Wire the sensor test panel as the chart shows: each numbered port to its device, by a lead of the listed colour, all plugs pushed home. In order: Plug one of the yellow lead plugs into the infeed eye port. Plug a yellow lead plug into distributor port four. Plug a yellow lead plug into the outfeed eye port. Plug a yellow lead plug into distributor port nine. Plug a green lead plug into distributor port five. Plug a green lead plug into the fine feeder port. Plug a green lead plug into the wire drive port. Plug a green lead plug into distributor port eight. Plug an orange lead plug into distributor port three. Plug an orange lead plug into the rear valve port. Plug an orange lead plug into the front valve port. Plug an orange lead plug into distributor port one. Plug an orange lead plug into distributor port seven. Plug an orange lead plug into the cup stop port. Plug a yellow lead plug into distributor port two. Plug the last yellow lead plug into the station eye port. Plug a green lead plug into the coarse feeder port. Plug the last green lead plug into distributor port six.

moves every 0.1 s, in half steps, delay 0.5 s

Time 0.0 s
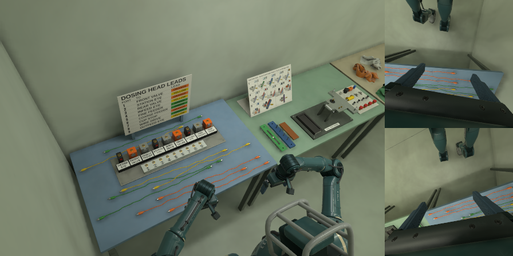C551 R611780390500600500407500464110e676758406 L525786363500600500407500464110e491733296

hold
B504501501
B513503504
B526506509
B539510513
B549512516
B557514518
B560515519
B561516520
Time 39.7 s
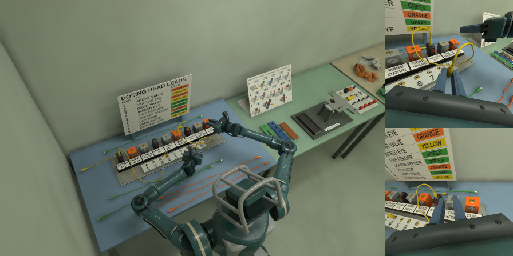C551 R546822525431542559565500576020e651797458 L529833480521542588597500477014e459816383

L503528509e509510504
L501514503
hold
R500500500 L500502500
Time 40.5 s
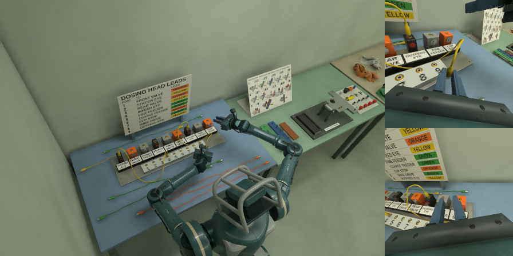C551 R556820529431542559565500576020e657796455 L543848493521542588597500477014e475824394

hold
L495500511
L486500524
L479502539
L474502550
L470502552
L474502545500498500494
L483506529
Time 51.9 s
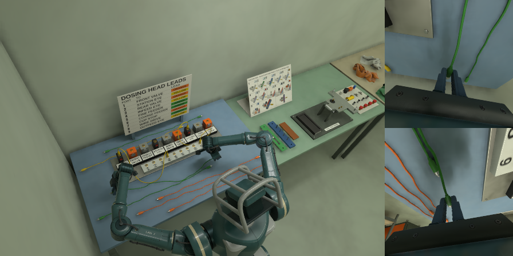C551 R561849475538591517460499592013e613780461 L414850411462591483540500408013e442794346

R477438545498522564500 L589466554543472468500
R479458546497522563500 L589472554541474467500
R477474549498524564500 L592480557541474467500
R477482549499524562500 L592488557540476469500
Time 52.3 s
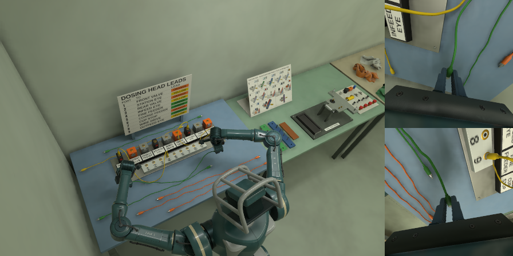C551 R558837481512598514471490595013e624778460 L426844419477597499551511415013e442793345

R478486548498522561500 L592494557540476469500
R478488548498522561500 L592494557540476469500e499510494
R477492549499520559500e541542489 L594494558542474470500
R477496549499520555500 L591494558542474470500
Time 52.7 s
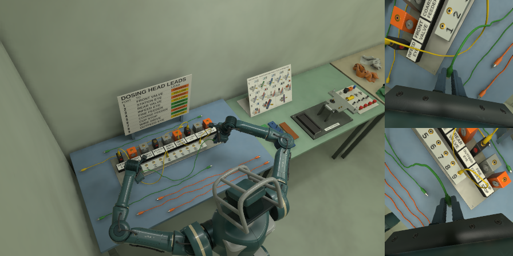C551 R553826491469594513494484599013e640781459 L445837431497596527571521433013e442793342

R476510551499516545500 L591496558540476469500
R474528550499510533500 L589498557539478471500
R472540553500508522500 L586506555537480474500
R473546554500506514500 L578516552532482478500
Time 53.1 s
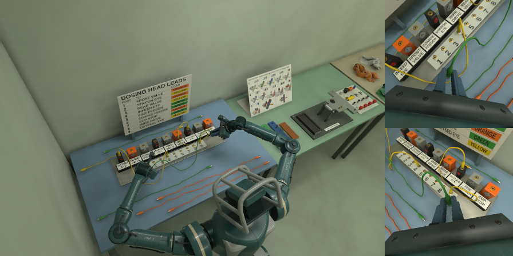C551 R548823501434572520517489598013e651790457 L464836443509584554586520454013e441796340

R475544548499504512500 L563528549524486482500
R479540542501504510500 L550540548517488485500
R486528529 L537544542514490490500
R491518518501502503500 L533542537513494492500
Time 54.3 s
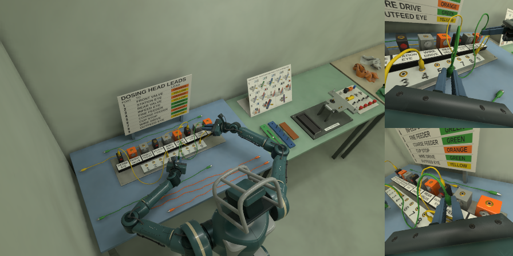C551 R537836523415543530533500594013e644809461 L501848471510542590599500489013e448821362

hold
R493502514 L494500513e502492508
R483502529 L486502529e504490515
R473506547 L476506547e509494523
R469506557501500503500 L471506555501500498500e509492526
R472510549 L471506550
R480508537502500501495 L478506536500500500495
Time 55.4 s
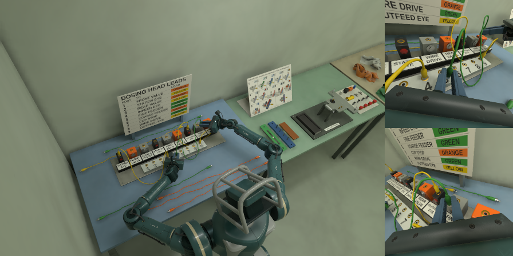C551 R532837532414542530533500594013e634812463 L497849480510542590599500489013e450820367

R499522502 L500524500
R499528502 L500530500
R499530502 L499532502
R499532502 L501534503
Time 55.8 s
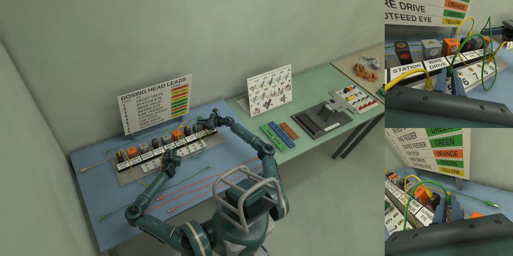C551 R529840537414542530533500594013e626814464 L494851485510542590599500489013e451820370

R499530502 L501528503
hold
R499524502
hold
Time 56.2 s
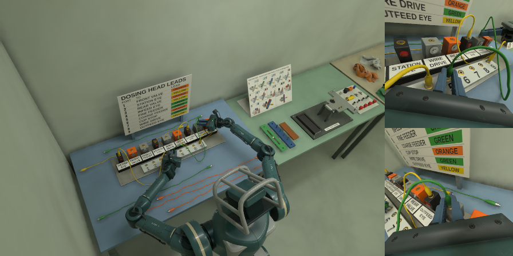C551 R530842537414540530533500594013e626816464 L494853484510540591599500489013e452823369

L501526503
R499518502 L501520503
R499510502 L501512503
R499502502 L501504503
R499496502 L501498503e498482506
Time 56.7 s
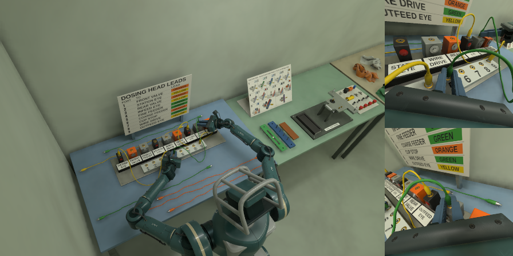C551 R530843537413540531533500594013e626818463 L494854484510540591599500489013e452824369

R500494500 L501496503
hold
hold
R502496501500500500514 L502496501502500501515
R502496501500500500507 L502498501502500501507
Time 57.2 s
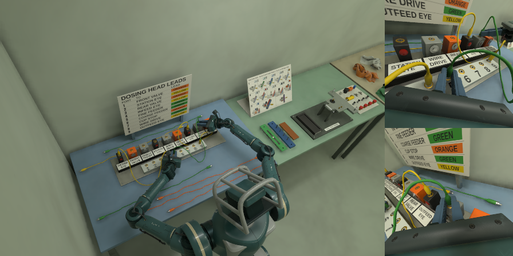C551 R529843537414541530533500594013e626817464 L494854484510541590599500489013e452823369

R500502500
L499504502
hold
R500502500 L500502500
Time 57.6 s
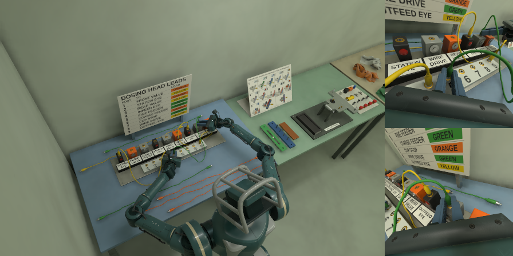C551 R529843537414542530533500594013e626816464 L494854485510543590599500489013e452821370

hold
R501502498 L499500497
R511496495 L498496489
R522490493 L498490477
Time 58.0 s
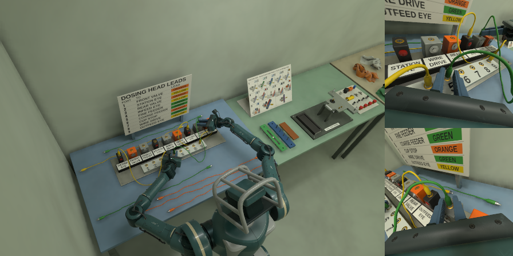C551 R529842537414542530533500594020e626816464 L494854485510542590599500489020e452822370

R538476490 L495478461
R553464485 L490466447
R563448485 L485448440
R563440485501498498500 L480440436e471454442
R553446478501494488500 L468442436493500503500
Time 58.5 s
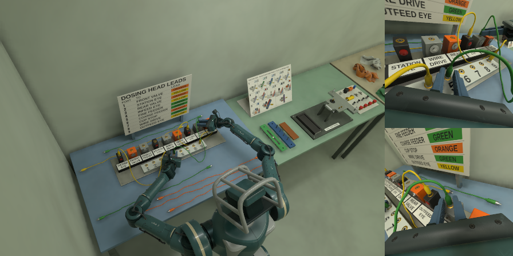C551 R530842537414542530533500594020e627816464 L494854484510542590599500489020e451822369

R542462466501490477503 L457454435484498506503
R522486450504484462500 L445474432474498509500
R508508438506478448496e496442499 L432492428468500512500
R499522430504476440500 L425504428464500514495
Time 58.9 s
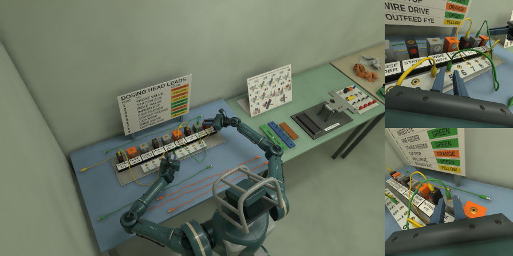C551 R541835534414542530533500594020e639812462 L492846474510542590599500489020e447818360

R498526427505476438500 L422508429460498517500
R498526427505476438500 L422510426459498518500
R500526428505474438500 L422508426460498517500e500478464
R499524430505476438500 L421508428461498515500e501482469
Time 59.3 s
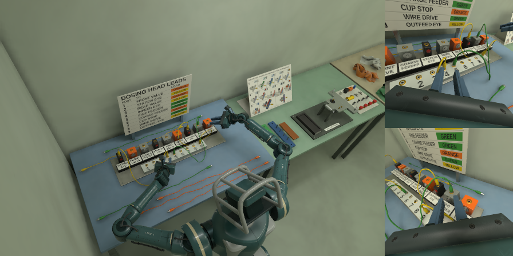C551 R550827527420555525526493596023e647803460 L483837460507551585599503490023e442806347

R497524428505476438500 L422510429460502517500e502482475
R498526427503476437500 L421510428460510517500
R497524426505474438500 L421508428460516517500
R497526426505476443500 L421508428460524517500
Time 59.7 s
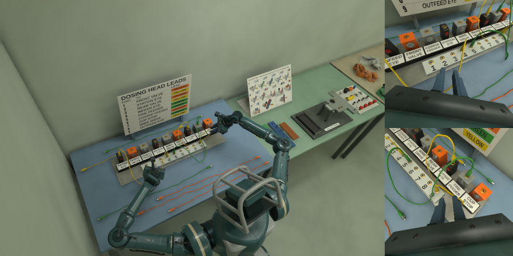C551 R550832512448584516503483598018e641792461 L467838444499573568599512489018e441800336

R498532427504478447500 L422508426458530515500
R498540427503484456500 L422508426458534515500
R498546427502488468500 L421508428458534515500
R499548430501490477500 L422508429460534517500
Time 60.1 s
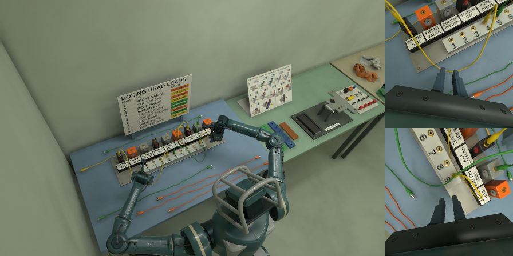C551 R550837496488598514477484596018e627784462 L450839429491589545596519482018e441796330

R499546437501492481500 L422510429460534517500
R499538451499496487500e467506495 L422514429461532515500e498494496
R498528470500498493500 L426518431464530514500
R500514486499498497500 L432526436468530515500
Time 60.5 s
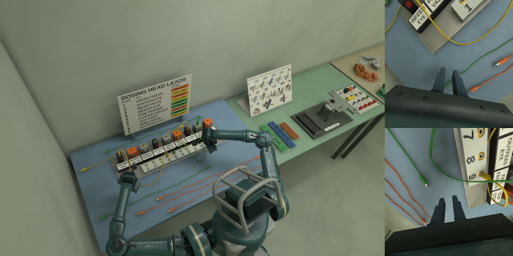C551 R549843481523596518457493590018e611781461 L434841413488597520588520456018e441796327

R501508496 L440536443474528514500
L445542449481522511500
L452542456486520510500
L465534467490516508500
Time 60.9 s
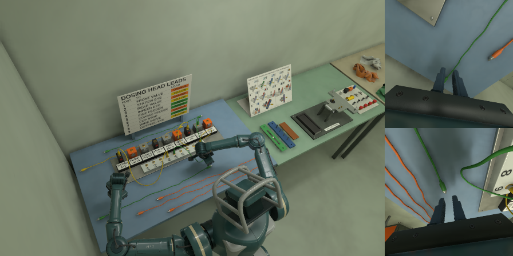C551 R549853467535591521451499587018e603783460 L417843397479598496572512431018e441796326

L479524481494510506500
L491512492
L497506498499500502500
hold
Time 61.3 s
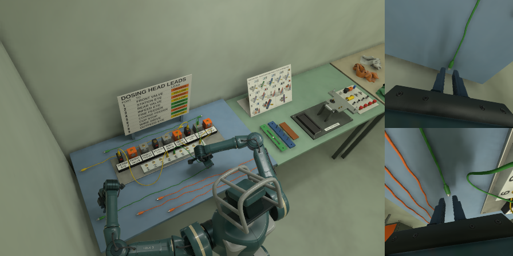C551 R549855466536591521451500587018e602784460 L404850385469593482556503417018e442798322

L500502500
hold
hold
hold
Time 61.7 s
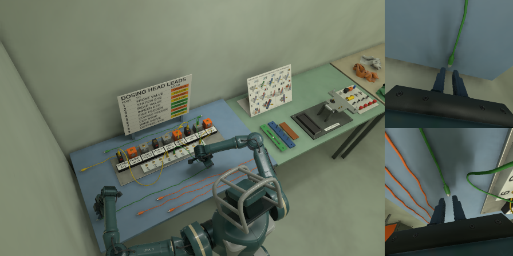C551 R549855466536591521451500587018e602784460 L399855380463591480549500413018e442800319

R500510500501498498500 L503508502
R499520497501496498500 L508518503
R499530497 L507530504498500499500
R500534500500498500500 L505536503
R500532500 L503532502
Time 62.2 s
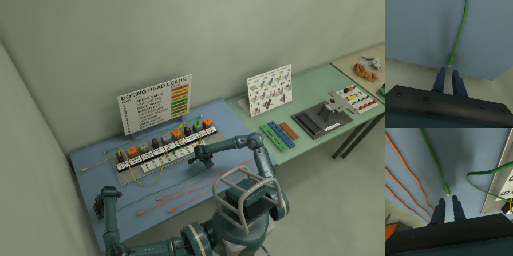C551 R549855466536591521451500587018e602784460 L399856380463591480549500413018e442800319

R500526500 L502524501
R500516500 L500516500
R500508500 L500510500
R500506500
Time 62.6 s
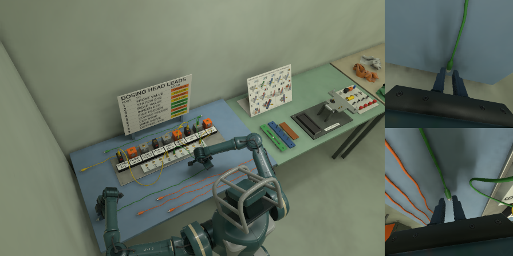C551 R549860465536590522449500586018e601786460 L400860380464591479549499413018e442801320

hold
hold
R500506500500500500493 L500506500500500500493
R500504500 L500504500
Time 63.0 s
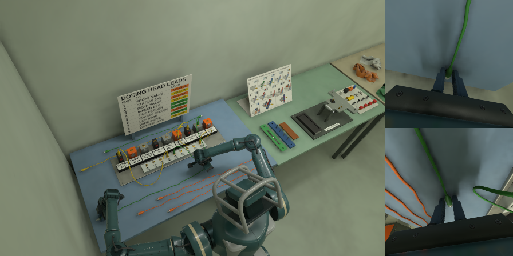C551 R549864465536590522449500586018e600788461 L400864380463591479549500413018e442802321

hold
R498502503 L498502503
hold
R499502502500500500497 L499502502501500498497
hold
R499500502 L499500502
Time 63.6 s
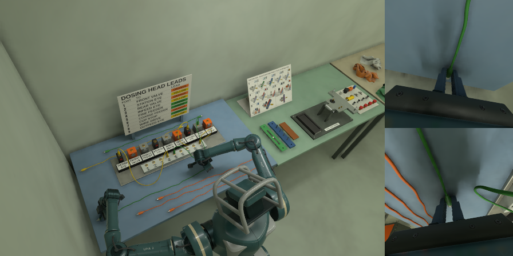C551 R549864465536590522449500586014e600788461 L400864380463590479549500413013e442802321

R499492502 L499492502
R498478499 L502478501
R490454493 L509454504
R482438488 L518438509
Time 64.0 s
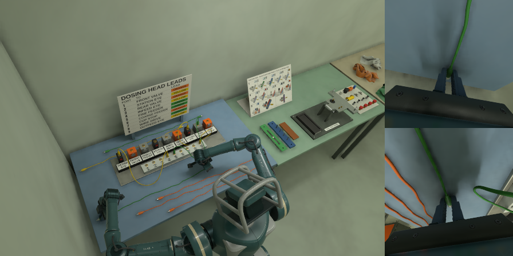C551 R549864465537590522449500586013e600788461 L400864380464591479549499413013e442802321

R478440486 L523442513
R482454488 L521456512e500484507
R487474494 L512474508
R494492498
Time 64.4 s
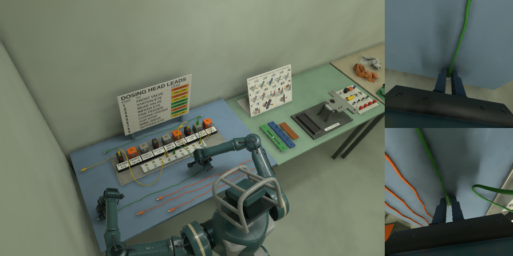C551 R549862465537590522449500586013e600787461 L400862381464591479549499413013e442801321

hold
hold
hold
hold
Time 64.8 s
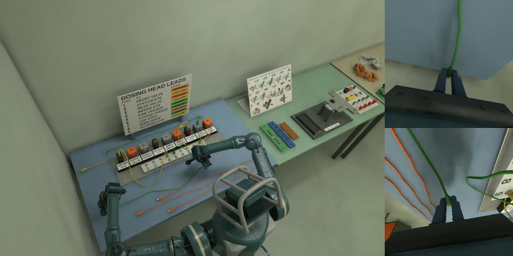C551 R545850463536590522449500586013e598782459 L404851383464591479549500413013e442799321

hold
R502502501
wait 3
R499492502498498511500 L508492510504498498500
R497482505497498522500 L520484523511494495500
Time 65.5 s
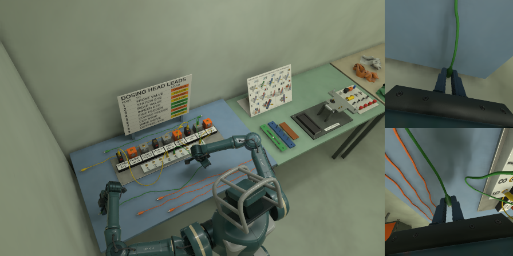C551 R544849463537590522449500586013e597781458 L405850383464591479549499413013e442798321

R495468511493496539500 L534470542518488491500
R493458514492494552500 L545462559523486487500
R491454518490496561500 L553454569528484483500
R489456517489500563500 L558452572531482482500
R490468515489512560500 L558452572531482482500
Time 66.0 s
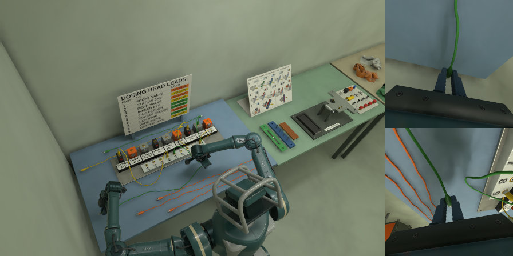C551 R544849463534591522448499586013e599781459 L405849384465591480550500413013e442798321

R492478516490524558500e593526495 L558452575532482481500
R492486516490534554500 L557454577531482480500
R492492516489540553500 L558458575529482481500e501486527
R492494516486542553500 L560468579531482482500e502488523
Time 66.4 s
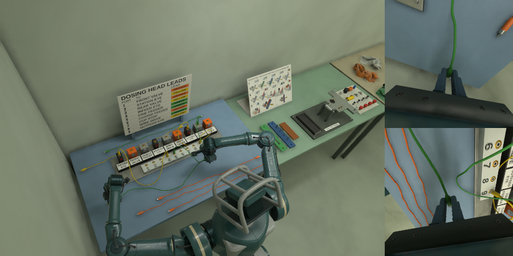C551 R543841466499599517449485584013e618781461 L414842395474596492558509419013e441796326

R492494516487542552500 L562478580531482482500e502492523
R490492515488540550500 L562486580531484482500
R489496517490540551500 L563492583531484482500
R488502521489540548500 L564492584531482482500
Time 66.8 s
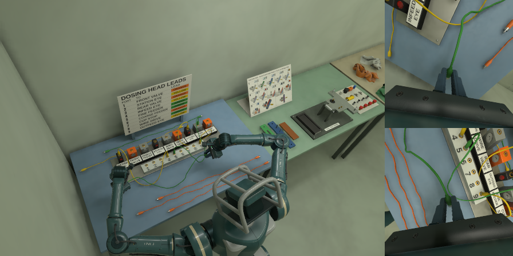C551 R541835469461591514472473592013e638786461 L427832411487598512571517431013e441793331

R486512524490536544500 L564492584531482482500
R483526532494532534500 L563492583531482482500
R479540539498528525500 L564492581531482482500
R477546542499524519500 L564494581531482482500e506500538
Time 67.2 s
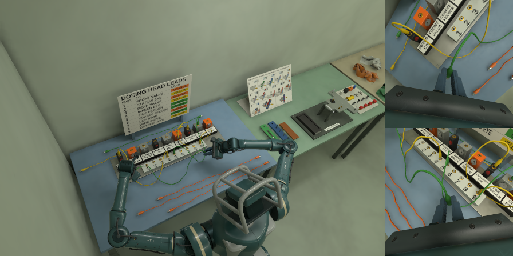C551 R539834472435572523511479597013e650794458 L440827428497594533581522446013e442791337

R478544540500518514500 L564492584531482482500
R484532530501512510500 L563492583531484482500
R492520519501508506500 L563494583531484482500
R496510509 L559496581530482484500
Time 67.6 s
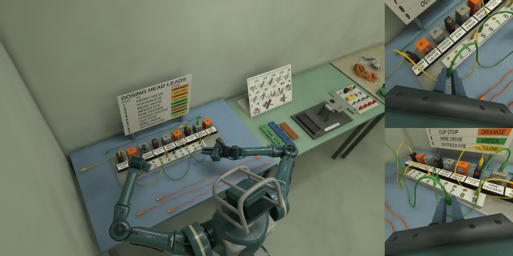C551 R536836478423551538541493591013e653805457 L453825447502585553591521463013e442793344

L558500579530482484500
L549514571524486485500
R500500500 L537528563519488489500
L527540557514490493500
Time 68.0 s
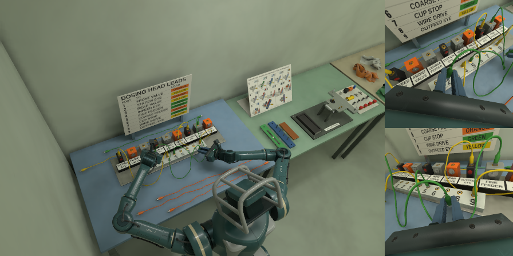C551 R531845486424543548553499585013e648815458 L467824464504570571597515479013e444793353

L525548553513492494500
L519546547511494495500
L515540539509496497500
L509526526507496497500e516524520
